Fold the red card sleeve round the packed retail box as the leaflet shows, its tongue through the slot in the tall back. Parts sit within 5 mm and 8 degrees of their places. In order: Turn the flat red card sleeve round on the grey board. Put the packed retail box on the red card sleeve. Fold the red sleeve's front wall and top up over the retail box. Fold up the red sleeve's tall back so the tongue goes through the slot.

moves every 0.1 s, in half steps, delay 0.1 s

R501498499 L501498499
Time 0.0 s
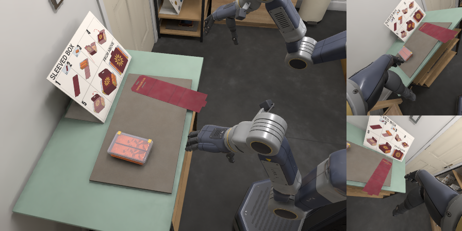C556 R536656436500600500415500553096t515488623i521606624m504606625r487607622l472604602e607665420 L522670331500600500585500447096t515512623i521394624m504394625r487393622l472396602e573687300

Lt500501499i500498499
Lt500508497i500491496m500495498r500498499
L503500500t499515492i500484491m500490494r500492495l499495497
Lt501520487i500478485m500481487r500485490l499489492
Lt502518486m500481486r500483488l498482484
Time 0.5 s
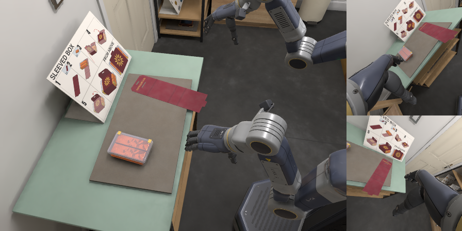C556 R536655436500600500415500553096t515488623i521606624m504606625r487607622l472604602e607665420 L522670331500600500585500447096t515526616i521381618m504384620r487386617l471391599e573687300

Lt499510491i500489489l499486487
Lt499504495m500493494r500492494
Lr500494495l499496495
Lr500495496l499497496
Rt500499499i500502499
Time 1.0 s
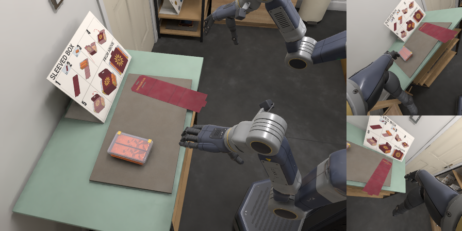C556 R536655436500600500415500553096t515488623i521606624m504606625r487607622l472604602e607665420 L522670331500600500585500447096t515536607i521370607m504370608r487370605l470377586e573687300

Rt500492497i500509496m500505498r500503499
Rt498485492i500516491m500513492r500510495l499505497
Rt499480487i500522485m500519487r500513491l499511492
Rt501483486i500515488m500518486r500520485l498518484
Rt500490491i500511489m500513490l499514487
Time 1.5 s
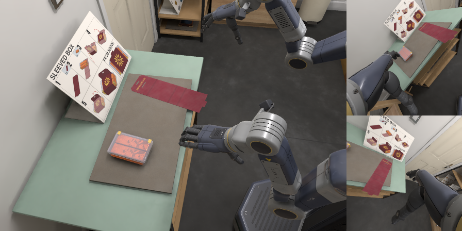C556 R536655436500600500415500553096t514468611i521624613m504624614r487620613l471615595e607665420 L522670331500600500585500447096t515536606i521370607m504370608r487369605l470377585e573687300

Rt501496495r500511491
Rl499504495
Rl499503496
B502498502
B508493507
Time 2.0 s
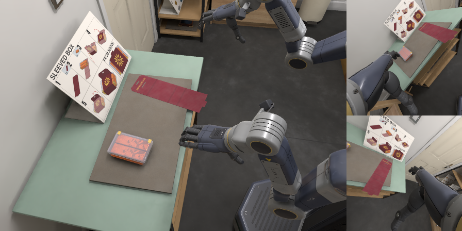C556 R536655436500600500415500553096t515464607i521630607m504630609r487631604l470623586e606665420 L522670331500600500585500447096t515536606i521370607m504370608r487369605l470377585e573687301

B517486514
B526480521
B533474527
R500504508 B539469532
B544465536
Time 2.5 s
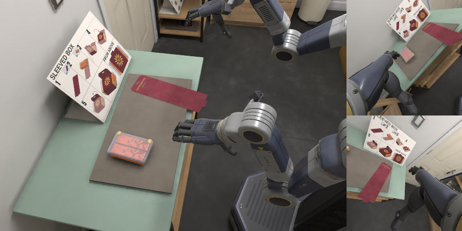C556 R520656445500600500411500545096t515464606i521630607m504630609r487631604l470623585e592665435 L515670339500600500589500455096t515536606i521370607m504370608r487369605l470377585e569687313

B548463539
B551461542
B552461543
B551461542
B549462540
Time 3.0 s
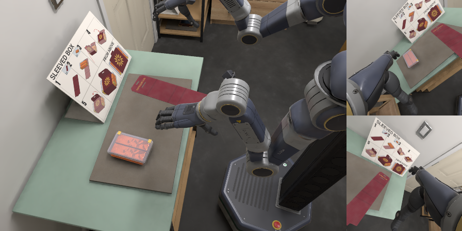C556 R489656457500600500405500531096t515464606i521630607m504630609r487631604l470623585e562665459 L501670352500600500595500470096t515536606i521370607m504370608r487369605l470377585e558687335

B545464537
B540468534
B535473529
B528478523
B520484517
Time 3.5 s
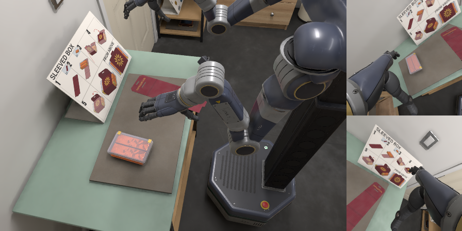C556 R465656464500600500402500519096t515464606i521630607m504631609r487631604l470623585e536665474 L490670361500600500598500481096t515536606i521370607m504370608r487369605l470377585e548687350

B511491510
hold
hold
hold
hold
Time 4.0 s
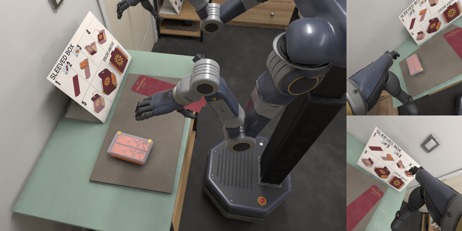C556 R463655463500600500401500517096t515464606i521630607m504631609r487631604l470623585e533665475 L489670360500600500599500483096t515536606i521370607m504370608r487369605l470377585e547687352

hold
hold
hold
hold
R519534485496482501500t500501501i500497502m500497502r500498502l501498503
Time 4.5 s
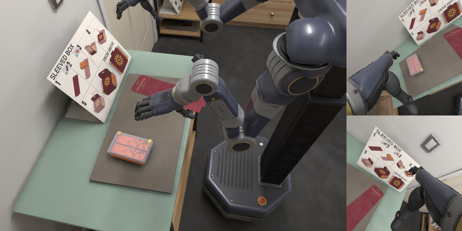C556 R462656464500600500401500517096t515464606i521630607m504631609r487631604l470623585e533665475 L488670361500600500599500483096t515536606i521370607m504370608r487369605l470377585e547687352

R530574471489466503500t500508508i500489509m500489509r500490509l502495506
R533586468486460503500t500512509i500488510m500487510r500488510
R533584468487460501500t500511508i500492506m500495504r500489508l501496504
R532584467489460500500t500506504i500497502m500498501l501495504
R532586467487460498500t500502501i500496502m500498500
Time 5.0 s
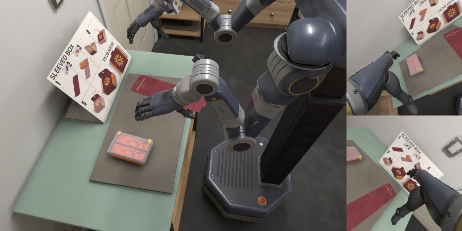C556 R470678454501599489402499481096t515476616i521618616m504621616r487618614l472617592e551679473 L488670361500600500599500483096t515536606i521370607m504370608r487369605l470377585e547687352

R532586467487460498500t500493496i500498501m500497502l500498502
R532584467487460498500t500498498i500499501
R532584467487462496500t500501500
R530586465487462496500t500504502
R529586467489460494500t500508504i500495502m500497501
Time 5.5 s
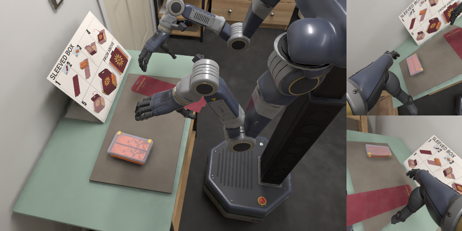C556 R478702444510597479416497445096t515476616i521617617m504618618r487618615l472615594e563685469 L488670361500600500599500483096t515536606i521370607m504370608r487369605l470377585e547687352

R529584469490462493500t500520507i500488504m500493502
R524580474493470496500t500500501i500501499m500500501
R519576479494478497500i500505498m500502499
R511572489496486499500t500489496m500504499
R506564494
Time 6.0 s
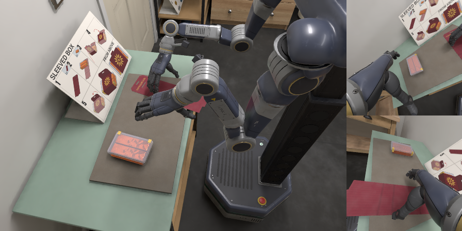C556 R484724438521595477433496426096t515478618i521617618m504617619r487618615l472615594e565686468 L488670361500600500599500483096t515536606i521370607m504370608r487369605l470377585e547687352

R504538499
R503512500500500500500
hold
hold
hold
hold
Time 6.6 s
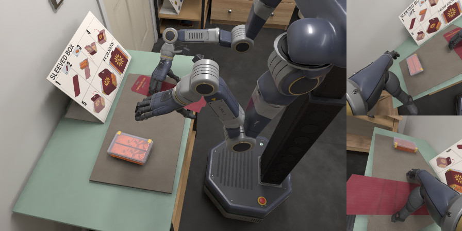C556 R484730438521595477434496425096t515477617i521617617m504617619r487618615l472615594e565686468 L488670361500600500599500483096t515536606i521370607m504370608r487369605l470377585e547687352

hold
R503496500
hold
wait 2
R501514501 L480526503500478500500t500496505i500506505m500505505r500505505l502504505
R504530501 L457552505500454500500
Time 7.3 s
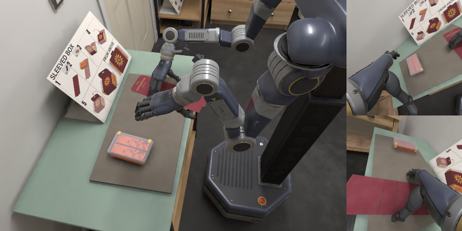C556 R484731438521595477433497425096t515477617i521617617m504617619r487618615l472615594e565686468 L486672361500600500599500490096t515536607i521371608m504370609r487370605l470377586e549687352

R504528501 L450560506500448500500t500496505i500506505m500505505r500506505
R501518501500502500500 L450560506499446501500t500496503i500504503m500505503r500505503
R500510497500514500500 L449562505499446501500t500498501i500501500m500501500
R500510494501528499500 L449562505500446503500t500493503i500505502m500504501
R503510492501534499500 L449560505500446503500t500500499i500501501m500501501
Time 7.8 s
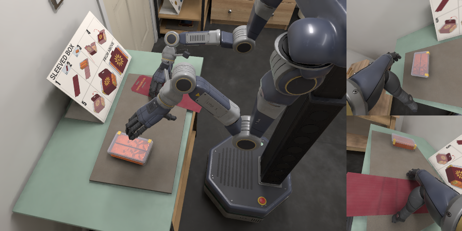C556 R484734438518595475426496432096t514476616i521617617m506618618r489618614l472615594e568687467 L472689362500600500592499540096t515529613i521378613m504377614r487377611l471382591e553688355

R504510493500536500500m497500500 L449560505500448500500t500496502i500502501m500502501
R504508493499536499500r498499501 L449560505500448500500t500488506i500506503m500504501
R506510489499536499500t503501501 L449558505499448501500t501476510i500512505m500507502
R504510490500538500500m497499501 L449558505499448501500t500504498i500497499m500499500
R507510490500536500500t503501501 L449558505501446501500
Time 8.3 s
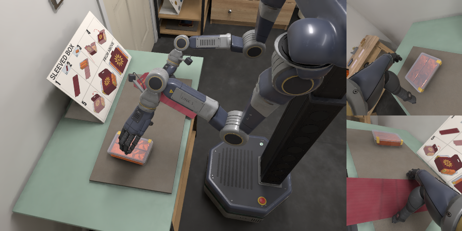C556 R483734435509595471409496459096t514475616i521617617m505618618r488619614l472615594e579689462 L457706364501600500561500579096t515513621i521387617m504383616r487377611l471382591e542685359

R509510492499536499500t503502501r498498502 L449558505501446501500m500495499
R510510490499538499500m497498501 L455556505499452501500
R510510493500538497500t503503501m497497501 L473534504499470501500
R511510492500538497500r498497502
R516510493500538497500t501503501r498496502
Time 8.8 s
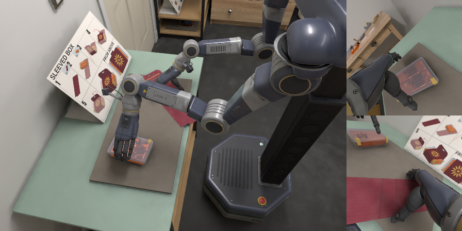C556 R484734433498595469401495491096t516475616i521617617m504619618r488620615l472615594e588690459 L448717365500600500530500595096t515529613i521378614m504378615r487377611l471382591e530678365

R520510492500536497500m497496501r498495501
R526510489500534497500t501503501m497496502
R528510489497532497500t502503501m498496502
R521510490499520499500t501503501m499495502r499496502
R513510496500508497500r499496502
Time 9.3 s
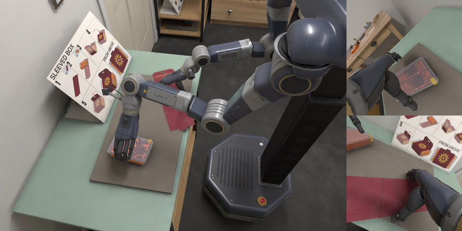C556 R488734431490595471402495518096t517477616i521617617m503619619r487618615l472615594e596689458 L448717365500600500531500595096t515529613i521378614m504378615r487377611l471382591e530678365

hold
Rm500495501
Rm500494501r500496502
hold
Rt502501501 L503498500
Rm500496502
Rt501501501
Rt499501501
L501498499
Rt498501501m500497501r500497501
R507502496 L501510499t500494504i500508506m500508506r500507506l500508507
